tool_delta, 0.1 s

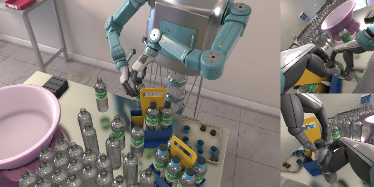R 10 851 882, 75 57 -34, -41 0 -91, 51, tips 15 14 124, 21 80 125, 5 80 125. L 11 782 881, 0 100 1, 68 0 73, 34, tips 15 -23 125, 21 -71 126, 5 -71 126. Base. Camera 1003, 2 71 71, 100 -2 0

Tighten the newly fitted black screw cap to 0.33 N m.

R500500500500500500485t502529493i499482497m500489498 L500500501t500500500i500500500m500500500 B500500500
